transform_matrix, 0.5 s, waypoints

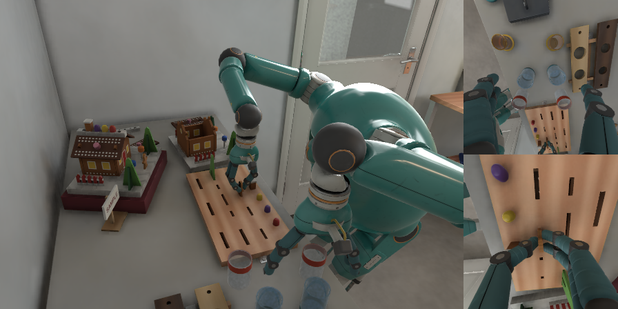R 408 29 36, 6 1 -100, 98 17 6, 2, tips 0 -11 146, 12 9 147, -12 9 147. L 377 492 194, 1 0 -100, 100 -7 1, 126, tips 0 75 145, 12 -74 147, -12 -74 147. Base. Camera 593 865 652, -16 -85 -51, -99 17 3
right matrix: -0.170 0.984 0.056 0.408 0.986 0.169 0.008 0.029 -0.002 0.057 -0.998 0.036; gripper: 0.002; thumb: 0.000 -0.011 0.146; index: 0.012 0.009 0.147; middle: -0.012 0.009 0.147
left matrix: 0.070 0.997 0.009 0.377 0.998 -0.070 -0.004 0.492 -0.003 0.010 -1.000 0.194; gripper: 0.126; thumb: 0.000 0.075 0.145; index: 0.012 -0.074 0.147; middle: -0.012 -0.074 0.147
base: 0.000 0.000 0.000

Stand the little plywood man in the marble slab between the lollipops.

right matrix: -0.170 0.984 0.056 0.408 0.985 0.170 0.008 0.027 -0.002 0.056 -0.998 0.048; gripper: 0.000; thumb: 0.000 0.000 0.141; index: 0.012 0.000 0.144; middle: -0.012 0.001 0.143
left matrix: 0.074 0.997 0.010 0.377 0.997 -0.074 0.002 0.492 0.002 0.010 -1.000 0.193
